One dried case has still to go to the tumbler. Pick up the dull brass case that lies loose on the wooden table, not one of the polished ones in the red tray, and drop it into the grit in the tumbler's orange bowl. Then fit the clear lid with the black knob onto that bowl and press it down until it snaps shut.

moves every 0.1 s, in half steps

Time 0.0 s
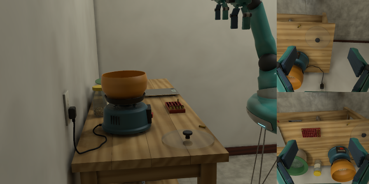C513 R599500619500600500506500400096e648478657 L590508524500600500506500400096e655481527

R502498501 L502498501500500500496
L496512509498504499500
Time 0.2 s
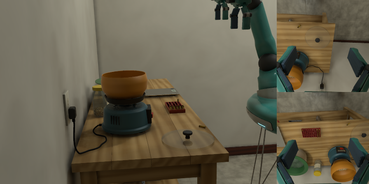C513 R599500619500600500506500400096e648478657 L590509524500600500506500400094e655481527

L487532523497510497490
L475556538496516494500
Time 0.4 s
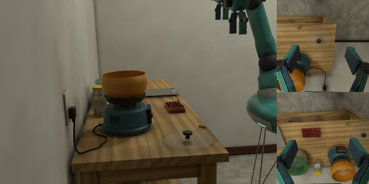C513 R599500619500600500506500400096e648478657 L589512526501600499503499400087e654481528

L468574550494522493493
L465582557494526493500
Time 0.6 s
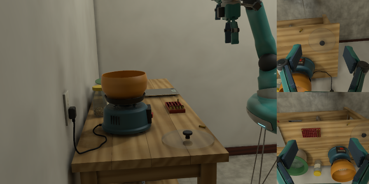C513 R599500619500600500506500400096e648478657 L584522533504600496493496400080e652482529

L465582557495526492493
L466582555495524492500
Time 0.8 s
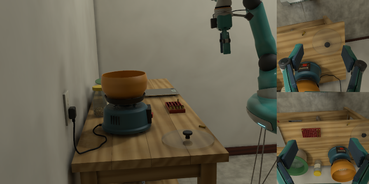C513 R599500619500600500506500400096e648478657 L582529538506600494485495401075e648483531

L464584555495524492493
L465584557497524492500
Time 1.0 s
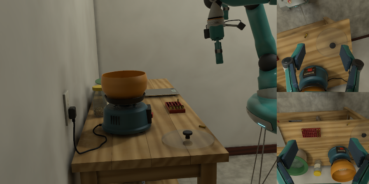C513 R599500619500600500506500400096e648478657 L577540545510599490474493404068e643484534

L465584557497526490493
L466582555497526490500
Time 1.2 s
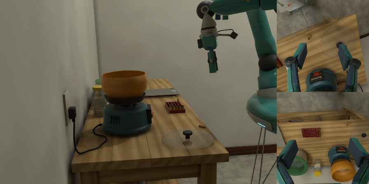C513 R599500619500600500506500400096e648478657 L573550551513598488465493407062e636487537

L466584555497524490493
L466584555497524490500
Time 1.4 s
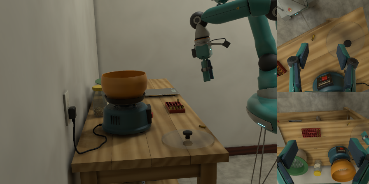C513 R599500619500600500506500400096e648478657 L569559557515598486456494410056e629491541

L467586552497524490493
L471590547497524490500
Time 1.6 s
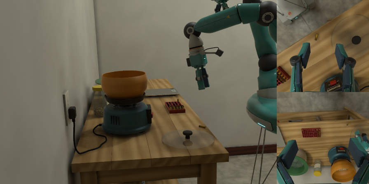C513 R599500619500600500506500400096e648478657 L566569563518597483448494415049e622495546

L475596542497524490494
L483598534498524489500
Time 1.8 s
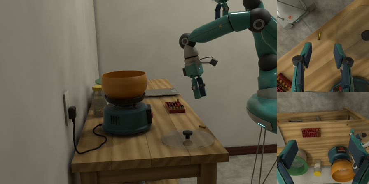C513 R599500619500600500506500400096e648478657 L563579567520596480440496420044e616501551

L489598524498524489497
L498586512499520491500
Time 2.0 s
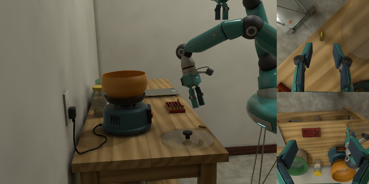C513 R599500619500600500506500400096e648478657 L562590569523595477434498425042e611508554

L503566503500514494500
L503538499500508496500
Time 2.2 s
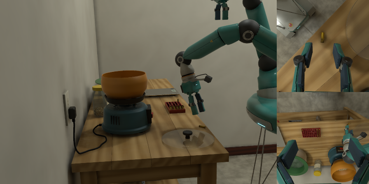C513 R599500619500600500506500400096e648478657 L562597569524594476430500428042e608511555

L503514499
hold
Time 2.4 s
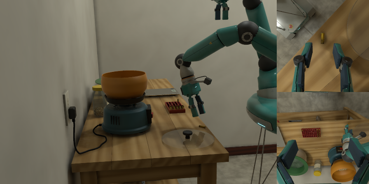C513 R599500619500600500506500400096e648478657 L562598569525594476430500429042e607513556

hold
hold
hold
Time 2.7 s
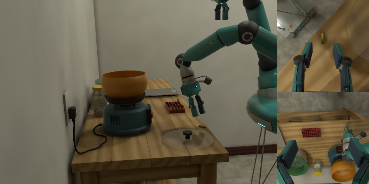C513 R599500619500600500506500400096e648478657 L562597569525594476430500429042e608513556

L502494501
hold
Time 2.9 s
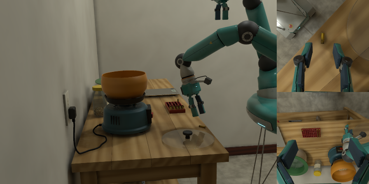C513 R599500619500600500506500400096e648478657 L562597569525594476430500429042e608512556

hold
hold
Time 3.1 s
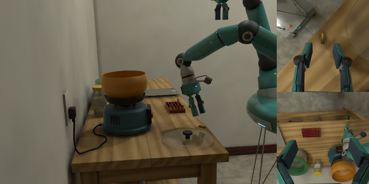C513 R599500619500600500506500400096e648478657 L563597569525594476430500429041e608512556

L501500498500502500485
L507518494
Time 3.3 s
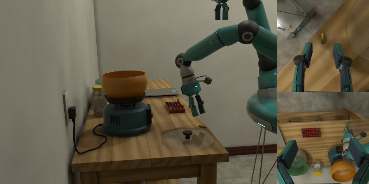C513 R599500619500600500506500400096e648478657 L562598569524594476429500429042e608512556

L512538490
L513550488
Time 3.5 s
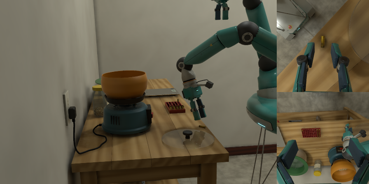C513 R599500619500600500506500400096e648478657 L564603568525594476429500429028e607513555

L512548490
L510538491
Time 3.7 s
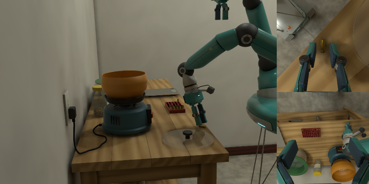C513 R599500619500600500506500400096e648478657 L565608567524594476429500429027e606515554

L509526493
L506514496
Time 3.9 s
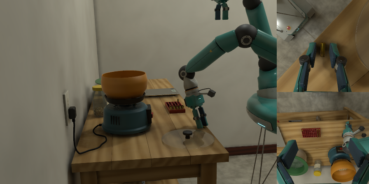C513 R599500619500600500506500400096e648478657 L566610566524594476429500429027e605516553

hold
L503502499500500500490
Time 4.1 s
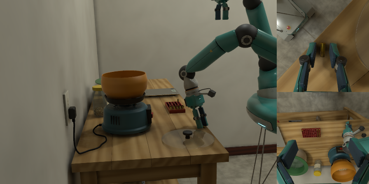C513 R599500619500600500506500400096e648478657 L566610566524594476429500429027e605516553

L503502499500500500490
L503502499500500500490
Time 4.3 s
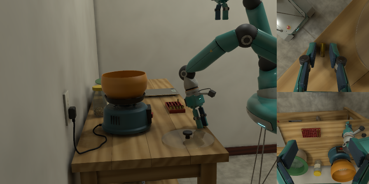C513 R599500619500600500506500400096e648478657 L566610566524594476429500429024e606516553

hold
L500502500500502500480
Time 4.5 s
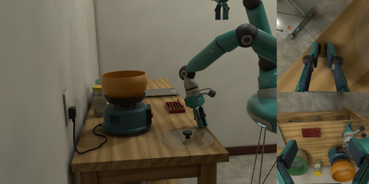C513 R599500619500600500506500400096e648478657 L566610566524594476429500429016e606516553

hold
hold
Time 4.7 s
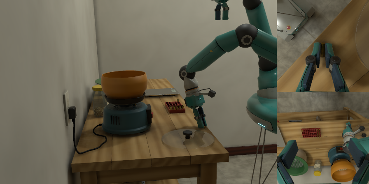C513 R599500619500600500506500400096e648478657 L566610566524594476429500430009e606516553

hold
hold
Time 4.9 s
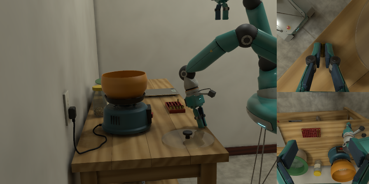C513 R599500619500600500506500400096e648478657 L566610566524594476429500430008e606516553

hold
hold
hold
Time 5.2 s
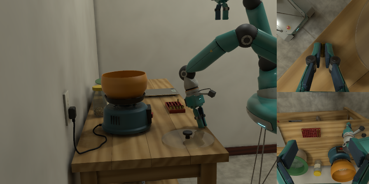C513 R599500619500600500506500400096e648478657 L566610566524594476429500430008e606516553

L500474500
L498446499
